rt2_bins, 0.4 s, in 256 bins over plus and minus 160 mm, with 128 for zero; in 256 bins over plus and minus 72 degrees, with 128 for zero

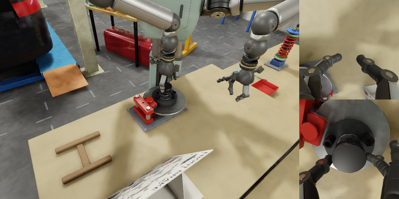R 307 26 155, 2 0 -100, -95 30 -2, 60, tips 0 -40 145, 23 82 144, 0 37 146, -23 87 141. L 376 344 194, 0 1 -100, 92 40 0, 28, tips 0 24 145, 23 -102 129, 0 -22 147, -23 -102 129. Base. Camera 1030 42 707, -74 -10 -67, -14 99 1

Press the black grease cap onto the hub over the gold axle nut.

0 128 128 124 128 128 128 164 128 128 128 128 128 128 128 128 128 128 128 128 128 128 128 128 128 128 198 128 128 128 128 128 128 128 128 128 128 128 128 128 128 128
